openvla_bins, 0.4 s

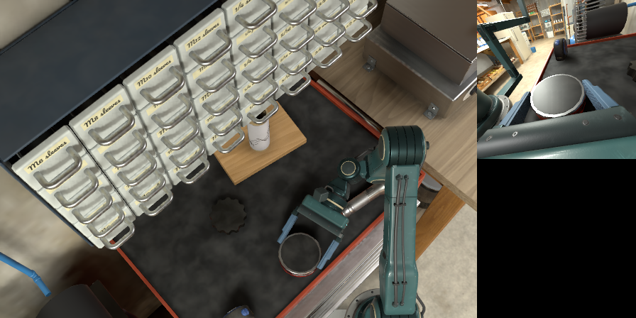R 146 214 1270, -53 85 -2, -81 -50 30, 98. Camera 1277, -7 -42 -90

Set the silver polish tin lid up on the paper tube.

123 116 111 129 135 141 203
